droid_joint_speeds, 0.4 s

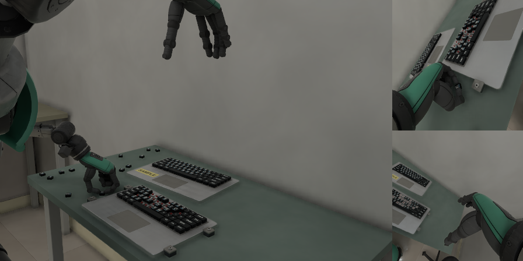R joints 10 123 29 115 113 -72 39, 418 -265 454, 0 0 -100, 100 0 0, 96, tips 15 -12 123, 21 106 124, 4 106 125, -13 107 122, -28 104 102. L joints 28 54 -47 115 43 -51 15, 448 149 1, 1 -1 -100, -82 58 -1, 5, tips 18 -31 106, 18 -59 108, 6 -44 74, -10 -40 65, -21 -39 59. Torso joints 269. Base. Camera -89 -810 500, 67 69 -26, 72 -69 2

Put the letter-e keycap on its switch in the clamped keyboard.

[0.00, 0.00, 0.00, 0.00, 0.00, 0.00, 0.00, 0.00, 0.000, 0.000, 0.000, 0.000, 0.000, 0.000, 0.000, 0.000, 0.000, 0.000, 0.000, 0.000, 0.000, 0.000, 0.000, 0.28, -0.09, -0.04, -0.05, 0.36, -0.15, -0.41, 0.98, 0.000, -0.003, -0.001, 0.000, 0.000, 0.000, 0.000, 0.000, -0.006, 0.000, 0.000, -0.003, -0.001, -0.003, -0.005, 0.000, 0.000, 0.000, 0.000]
